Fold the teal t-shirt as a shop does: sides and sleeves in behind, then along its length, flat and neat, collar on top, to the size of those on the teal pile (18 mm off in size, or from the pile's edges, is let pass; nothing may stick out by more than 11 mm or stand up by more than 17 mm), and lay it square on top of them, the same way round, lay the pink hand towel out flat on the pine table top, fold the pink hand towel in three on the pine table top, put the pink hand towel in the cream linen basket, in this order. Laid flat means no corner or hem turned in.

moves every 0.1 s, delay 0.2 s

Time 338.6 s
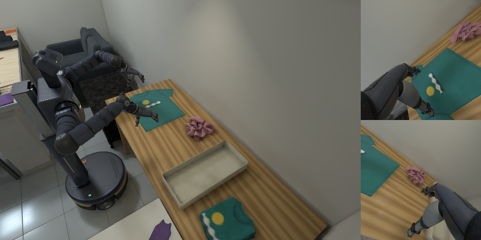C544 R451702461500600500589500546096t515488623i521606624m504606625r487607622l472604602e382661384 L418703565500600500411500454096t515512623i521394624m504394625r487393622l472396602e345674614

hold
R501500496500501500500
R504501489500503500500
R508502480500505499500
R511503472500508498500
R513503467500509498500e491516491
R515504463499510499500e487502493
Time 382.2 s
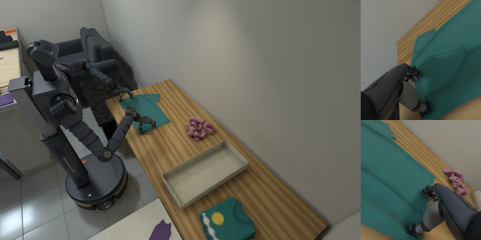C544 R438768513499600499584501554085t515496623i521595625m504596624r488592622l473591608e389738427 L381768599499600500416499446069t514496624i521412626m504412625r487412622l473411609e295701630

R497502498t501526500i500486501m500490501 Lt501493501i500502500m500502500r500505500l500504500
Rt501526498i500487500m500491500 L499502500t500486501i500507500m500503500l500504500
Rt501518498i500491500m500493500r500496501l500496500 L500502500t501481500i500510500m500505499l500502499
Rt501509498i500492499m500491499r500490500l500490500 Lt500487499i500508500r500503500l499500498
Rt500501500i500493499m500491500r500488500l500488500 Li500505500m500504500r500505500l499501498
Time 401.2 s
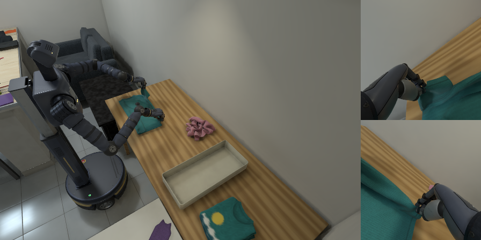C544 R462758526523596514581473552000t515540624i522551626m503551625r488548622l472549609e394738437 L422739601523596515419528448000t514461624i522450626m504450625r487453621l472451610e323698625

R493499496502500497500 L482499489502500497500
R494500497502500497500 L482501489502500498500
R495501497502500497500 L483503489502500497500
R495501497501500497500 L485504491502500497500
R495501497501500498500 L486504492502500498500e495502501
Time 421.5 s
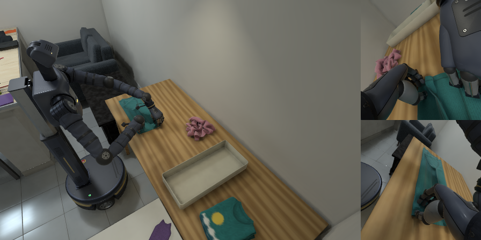C544 R423768504500600500470500595017t515531624i521563626m504563625r488562622l473564609e396726414 L455768522500600500426501568018t515470624i521438626m504438625r488439622l472436609e367704568

Rt501505500i500493500m500496501r500495500l500495500 Lt500494500i500506500m500506500r500506500l500505500
Rt501506500i500492499m500495500r500495500l500495500 Lt500494500i500507500m500506500r500506500l501506500
Rt501507500i500491499m500494500r500495500l500495500 Lt500493499i500508499m500506499r500506499l501506500
Rt501507499i500492498m500494499r500495500l500495500 Lt500493499i499509498m500506499l500506500
Rt501503499i500493498m500494499r500495500l500495500 L500503501t500492499m500506499l500505500
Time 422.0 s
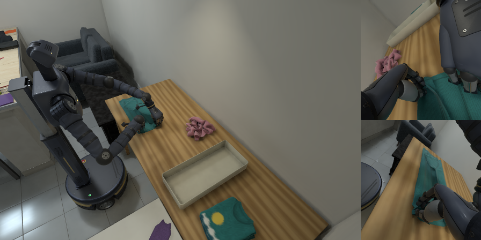C544 R423768504500600500470500595008t514534625i521556626m504558626r488554622l472556609e396726414 L455768522500600499426501568004t515464625i522444627m504447626r487448622l472444609e367704568

Rm500493499r500496500l500496500 Lt501489496i499508497m500503498r500501500
R500503500 L500503502t503473489i498516494m501508496
Rt500505499i499499500m500499500 Lt506460479i497523489m501512493
Rt502520494i499492497m500497498 Lt507457477i498525488m501513493
Rt504534485i498484493m501493495
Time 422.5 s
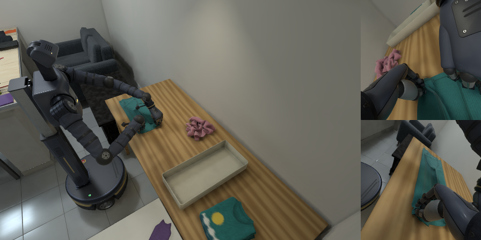C544 R423768504500600500470500595001t515534625i522550625m504551626r487548622l472549609e396726414 L455768522500600500426500568000t514463625i520448626m504449626r487453621l472451609e367704568

Rt506542477i497478489m501489493
Ri497478489m501489494
L500504501
Rt507538479
hold
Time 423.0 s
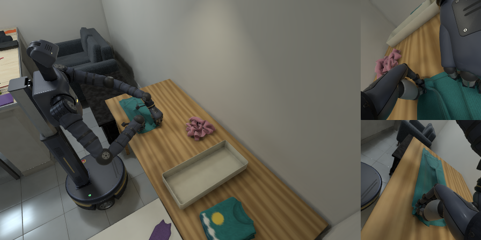C544 R423768504500600500470500595000t514540624i522550626m502551625r487547622l472549609e396726414 L455768522500600500426500568000t515462625i522449626m509449626r487453621l472451609e367704568

R501504500
hold
hold
hold
R500503500
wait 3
R501502499
R501499500 L500500501
R501494500499500500500 L500494501499500500500
R500486501 L500487502
R499480501499500499500 L499480503499500499500
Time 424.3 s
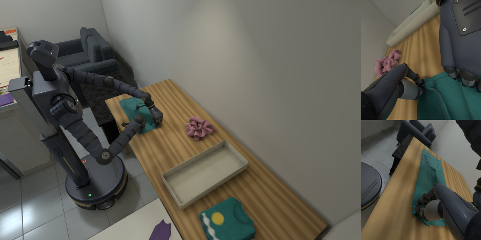C544 R423767504500600500470500595000t514540624i522550626m502550625r487547622l472549609e396726414 L455767522500600500426500568000t515462625i522449626m509449626r487453621l472451609e367704569

R498476502498500499500 L498476504498499499500
R498475504498500499500 L497475504497500499500e498487519
R497475506498500499500 L497475506497500498500e500483521
R496476508498500499500 L496476508
R494476509498500499500 L494476509498500499500
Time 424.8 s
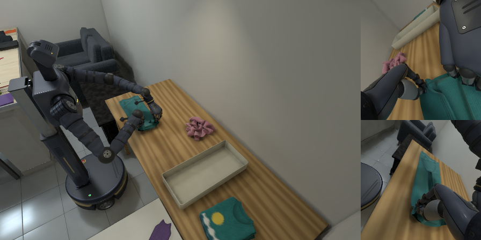C544 R423757505502600497470503595000t514540624i522551626m502550625r487547622l472549609e400723415 L454757523502600496426504567000t515462625i522449626m509449626r487453621l472451609e366700576

R493476510498500499500 L493477510497500499500
R493477512498500499500 L493478512497500499500
R493479513498500499500 L492478513497500499500
R492480514498500499500 L491479514497500499500
R491480514498500499500 L491481515498500498500
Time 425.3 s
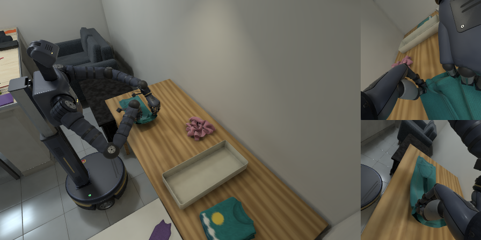C544 R420743510504600493470507595000t514540624i522551626m502550625r487547622l472549609e405720421 L451744529505600492426509567000t515462625i522449626m509449626r487453621l472451609e363695588

R490481515498500499500 L491482516498500498500e490492520
R489482517498500499500 L490482517497500499500e489494519
R489484518498500498500 L489483517497501499500e487500518
R489485518 L488486518498501499500e487502517
R488486519499500499500 L488487519498500499500
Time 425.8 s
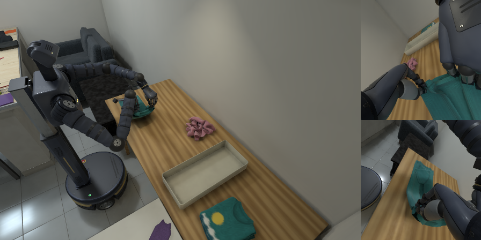C544 R415733518506599489470512595000t514540624i522551626m502550625r487547622l472549609e411717432 L446733537508599487427515566000t515462625i522449626m509449626r487453621l472451609e357691599

R488487519498500499500 L488487520497500499500
R488488520498500499500 L488488520498500499500
R488489520498500499500 L487490521498500499500
R487491520498500499500 L487491521498500499500
R487493521499500499500 L487493521497500499500
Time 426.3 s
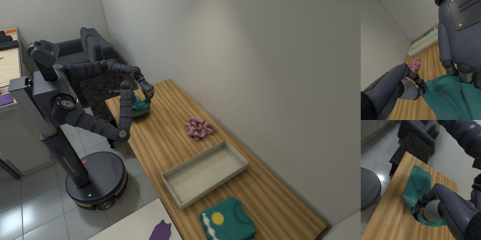C544 R408725529508599486471516594000t514540624i522551626m502550625r487547622l472549609e416715447 L440725547511598483427519566000t515462625i521449626m509449626r487453621l472451609e349692609

R488494520499500499500 L488494519497500499500
R489495517499500499500 L489495517498500499500
R491497513499500499500 L492497514499500499500
R494498509 L494498510
R497499505
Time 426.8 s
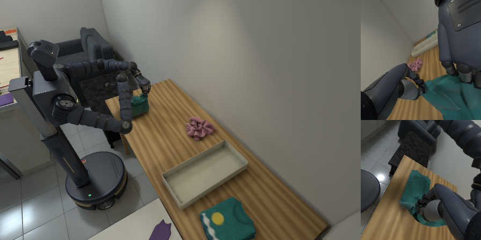C544 R402721540510598483471519594000t514540624i522551626m502550625r487547622l472549609e417712461 L433721558513597479428524565000t515462625i521449626m509449626r487453621l472451609e339693617

L499500501
hold
hold
hold
L500500500
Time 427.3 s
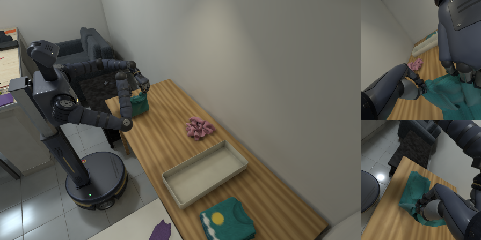C544 R400721542511598483471520594000t514540624i522551626m502550625r487547622l472549609e417711464 L431721561514597478428525565000t515462625i521449626m509449626r487453621l472451609e337693618

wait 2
R499500502499500499500 L498500502e498497502
R496500506 L496500506499500499500e493498505
R493500511 L493500511
R491500514499500499500 L491500515498500499500
R489500517498500499500 L490500517498500499500
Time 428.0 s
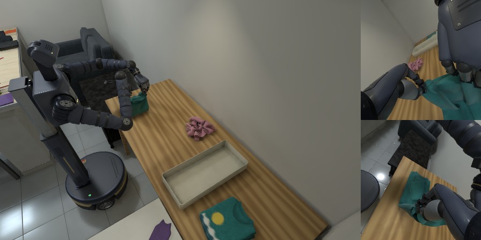C544 R399721544511598482471521593000t514540624i522551626m502550625r487547622l472549609e417711465 L430721563514596478428526564000t515462625i521449626m509449626r487453621l472451609e335693619

R488501518498500499500 L488501519498500499500
R488501519e501487517 L487501520498500499500
R488501519499500499500e504480515 L488501520498500499500
R488502519499500499500e503480515 L488502519498500499500
R488503519499500499500e501482516 L488504519497500499500
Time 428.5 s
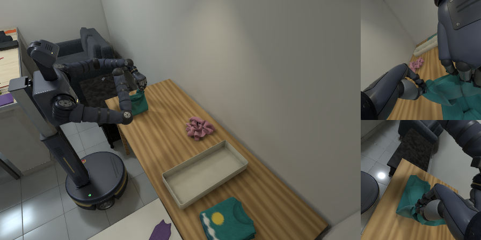C544 R393721554513597479471524593000t514541624i522551626m502550625r487547622l472549609e416707475 L424721573517595474429530563000t515462625i521449626m509449626r487453621l472451609e327695624

R488505519499500499500e500483516 L488506519497501498500
R489508519498500499500e497489517 L488508519
R489509518e494495518 L489509519498500499500
R489509517499500499500e492499518 L489510519
R489510517499500498500 L489511518498500499500
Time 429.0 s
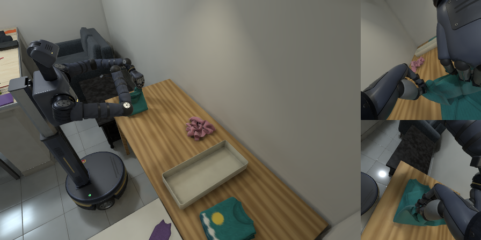C544 R386724564515596475472528592000t514541624i522551626m502550625r487547622l472549609e416698484 L417724583519593470430534563000t515462625i521449626m509449626r487453621l472451609e317698627

R489511517499500499500 L489511517497500499500
R490513516499500499500 L490513516497500499500
R490515515498500499500e491499515 L490514516498500498500
R491515515498500499500e494492514 L490516515498500498500
R491515514499500499500e495489513 L491516514498500499500
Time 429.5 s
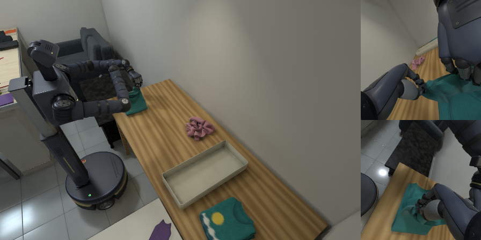C544 R380731573517595473472531591000t514541624i522551626m502550625r487547622l472549609e411698494 L411731593521591466431539560000t515462625i521449626m509449626r487453621l472451609e309702628

R492516513499500499500e495489512 L492517514498500499500
R492517512499500499500e494491512 L493517512
R493519511e494492512 L493519511499500499500
R494520510499500499500e493496510 L494520511498500499500
R495520509 L494521510
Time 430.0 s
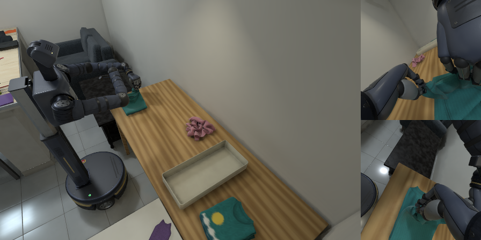C544 R376740581519593469473535590000t514541624i522551626m502550625r487547622l472549609e407693502 L407740600524590463432543559000t515462625i521449626m509449626r487453621l472451609e303706627

R495521508 L495521507499500499500
R496521506 L496521506
R497521505 L497522505
R498521504 L498521504
R498520502e493514502 L499519502
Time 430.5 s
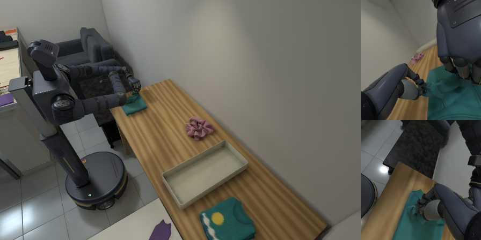C544 R373753586520593469473536589000t514541624i522551626m502550625r487547622l472549609e402697506 L404753605525588461432545558000t515462625i521449626m509449626r487453621l472451609e301712625

R499515501e495512501 L499515501
R500511500500500500500 L499511501e502502499
R500506500 L500507500e502500500
hold
hold
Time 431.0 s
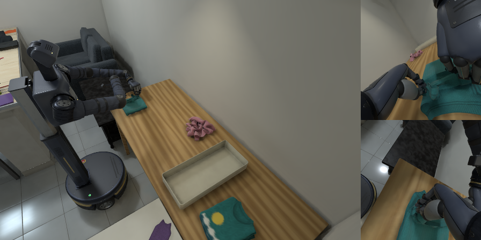C544 R373760586520593468473536589000t514541624i522551626m502550625r487547622l472549609e400701507 L403761606525588461432545558000t515462625i521449626m509449626r487453621l472451609e302715623

hold
hold
Rt505531484i497482491m502494496r500503500l499503501 Lt504464481i498519491m496510494r500497501l499497500
Rt503509495i499500498m501506499r499511501l498512502 L499499500t502487493i499501498m495495498r499488501l498488501
Rt501485500i500518500m500521501r499522502l499523501 Lt501512499i500484501m498481500r500478502l499476501
R500500500t501477501i500522500m501523501r500523501l501525499 Lt501521500i500480500m499478500r500478500l501476500
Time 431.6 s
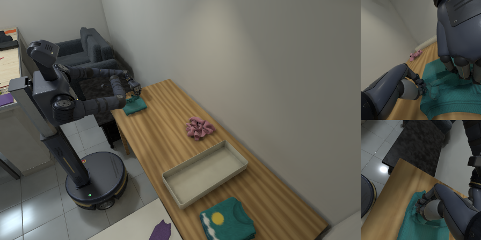C544 R373761586520593468473536589000t514541624i522552626m503551625r487549622l472551610e400702507 L403761606525589461432545558000t514461625i521448626m506448626r487451622l472450609e303715623

Rt501473502i498522499m501519500r501514499l502516498 Lt501525501i500480499m500482499r501486499
Rt500486500i499511499m501508499r501508498 Lt500513500i500488499m499492499r500491498l501493499
Rt500496500i499503500m500502500l501502499
Rt500501500i500499500m500499500l500501500 Lt500499500i500499500r500497500
hold
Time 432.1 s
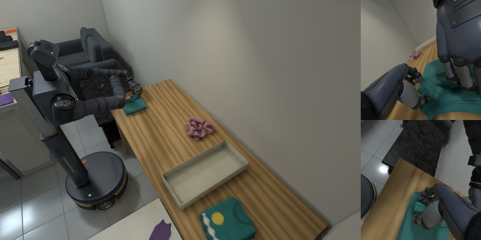C544 R373761587520593468473536589044t515517624i521576625m504576625r488574622l472577609e400702507 L403761606525588461432545558042t515482624i521425625m504425625r487426621l472423610e302715623

Rr500501500
hold
L500499500
R500499500 L500499501
R500499501
hold
R499499500 L500499500
R499499500 L499499500
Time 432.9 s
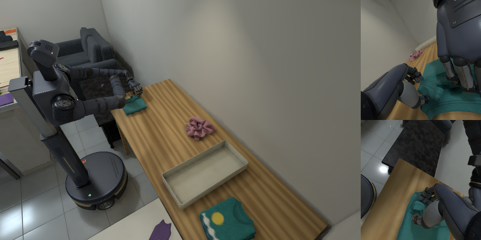C544 R373760587520593468473536589042t515518624i521575625m504575625r488576622l472577609e400702507 L403761606525589461432545558042t516481624i521425625m504425625r487424622l472423610e302715623

L499499500
hold
L500499501
hold
hold
R499499501
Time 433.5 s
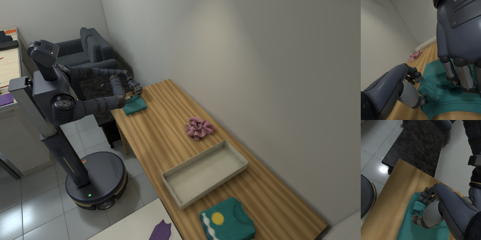C544 R372760587520593468473536589042t515518624i521575625m504575625r488576622l472577609e399701507 L403760607525588461432545558042t516481624i521425625m504425625r487424622l472423610e302714624

R498497503 L498497502501500501500
R497495505501500500500 L497495504503500502500
R496493506502499501500 L496492506506501503500
R495491507 L495490507508501505500
R497490505501499502500 L496489504509502506500
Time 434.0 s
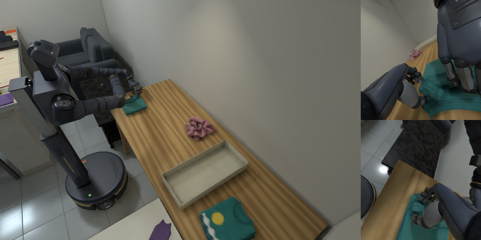C544 R372759588520593469473536589042t515518624i521575625m504575625r488576622l472577609e399701508 L402759608524590463432543559042t516481624i521425625m504425625r487424622l472423610e302713624

R499491502501499503500 L498490500510502506500
R502491499501498503500 L499491497510502505500
R503491498500498502500 L499491496510502505500
R504493497500498502500 L499491494510502506500
R504494496500498503500 L499492493510502506500
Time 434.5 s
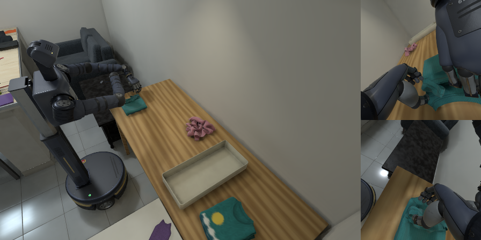C544 R370754590517594471469532589042t515518624i521575625m504575625r488576622l472577609e399700509 L400754610513597478430525567042t516481624i521425625m504425625r487424622l472423610e302706628

R505494494500499503500e508496493 L499494492509502505500
R506495493499499503500e509492493 L500496492508502505500
R506497493499499502500e508493494 L500497493506502504500
R504498495500499501500e506495495 L500498494504502503500
R502500497e504497496
